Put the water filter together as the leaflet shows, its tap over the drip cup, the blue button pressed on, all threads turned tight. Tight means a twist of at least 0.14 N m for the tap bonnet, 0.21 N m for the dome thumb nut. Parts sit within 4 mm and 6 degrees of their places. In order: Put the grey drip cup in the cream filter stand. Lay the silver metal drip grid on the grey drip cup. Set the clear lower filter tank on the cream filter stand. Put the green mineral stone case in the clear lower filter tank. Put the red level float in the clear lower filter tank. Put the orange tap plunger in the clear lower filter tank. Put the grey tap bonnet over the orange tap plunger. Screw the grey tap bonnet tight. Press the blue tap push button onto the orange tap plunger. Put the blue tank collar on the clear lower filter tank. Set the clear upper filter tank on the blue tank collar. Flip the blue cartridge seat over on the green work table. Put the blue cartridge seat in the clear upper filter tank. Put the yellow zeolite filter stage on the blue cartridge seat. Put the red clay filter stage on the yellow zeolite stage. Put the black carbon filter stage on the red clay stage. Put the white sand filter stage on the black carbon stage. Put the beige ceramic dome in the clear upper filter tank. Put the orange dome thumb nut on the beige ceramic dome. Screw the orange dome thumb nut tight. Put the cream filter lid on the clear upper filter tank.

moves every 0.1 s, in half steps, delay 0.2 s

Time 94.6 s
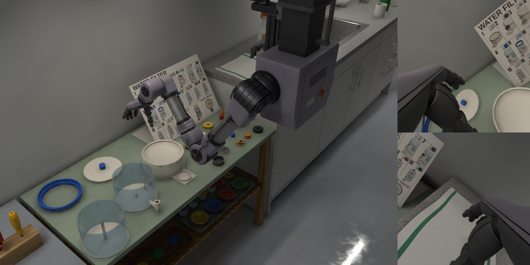C535 R575742780500600500424500565096t515488623i526605624m505606625r484606622l460602603e641713701 L428736616500600500576500435096t515512623i526395624m505394625r484394622l460398603e495743569

hold
R490504479505498494500
R473512446510496485500
R459522412516494481500
R451524393519494485500
R452522385521494490500
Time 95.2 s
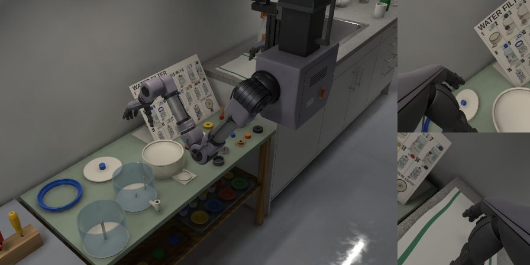C535 R572743774506600505423502564096t515488623i526605624m505606625r484606622l460602603e641715699 L428736616500600500576500435096t515512623i526395624m505394625r484394622l460398603e495743569

R455522384520494496500
R460520384517494502500
R461520380516494508500
R467518387514496512500
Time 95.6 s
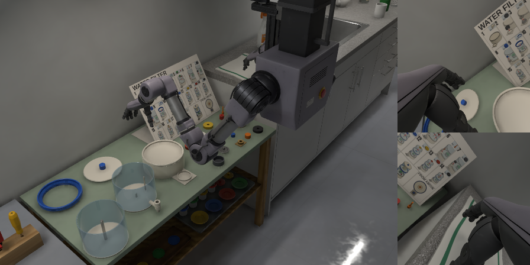C535 R563747751512597520421497561096t515488623i526605624m505606625r484606622l460602603e640730688 L428736616500600500576500435096t515512623i526395624m505394625r484394622l460398603e495743569

R473516402511500510500
R479514420507500508500
R484514438505500507500
R491510464
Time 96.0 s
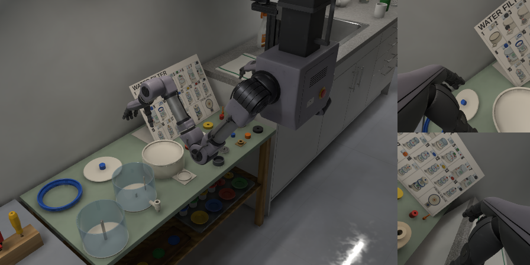C535 R556751729504595530420485559096t515488623i526605624m505606625r484606622l460602603e631748664 L428736616500600500576500435096t515512623i526395624m505394625r484394622l460398603e495743569

R497504487501502503500
hold
hold
hold
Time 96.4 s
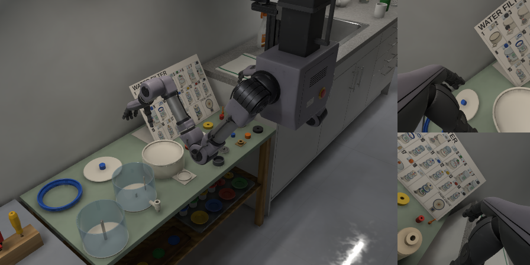C535 R554752723502595532421481559096t515488623i526605624m505606625r484606622l460602603e624754650 L428736616500600500576500435096t515512623i526395624m505394625r484394622l460398603e495743569

R500496500 L500494500
R500482500e499482502 L500482500e500482500
R500464500e499464502 L500466500e500464500
R500450500e498452504 L500450500e500452500
